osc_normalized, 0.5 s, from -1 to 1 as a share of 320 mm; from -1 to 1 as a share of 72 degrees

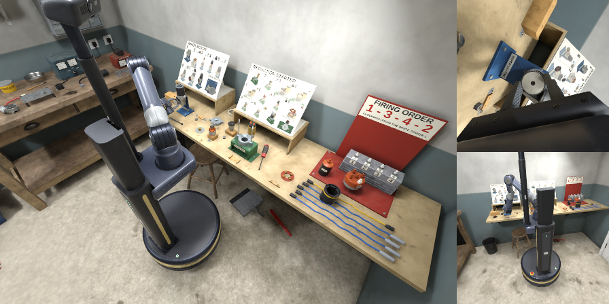R 425 389 932, 94 23 -24, 1 71 71, 48. Base. Camera -321 -719 1771, 53 44 -73, 63 -77 0

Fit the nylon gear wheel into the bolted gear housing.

[0.049, -0.001, 0.003, 0.000, 0.000, 0.000, 0.30, -0.001, 0.000, 0.001]
